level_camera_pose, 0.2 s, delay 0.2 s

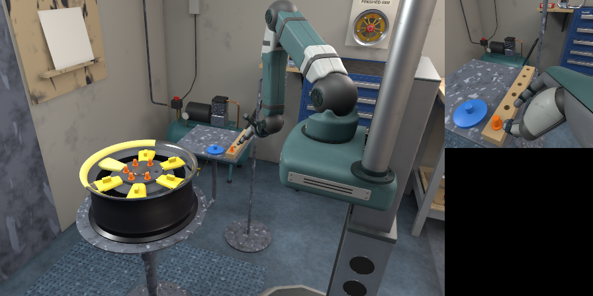R 94 616 1248, -61 77 21, 33 0 94, 14, tips 15 26 124, 15 67 126, 6 43 74. Base. Camera 698, 1 46 89, 100 -2 0
R523654562439577521533500594014t500500500i500500500m500500500 B500500500

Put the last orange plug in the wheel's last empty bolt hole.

R517663564439577518529500596014
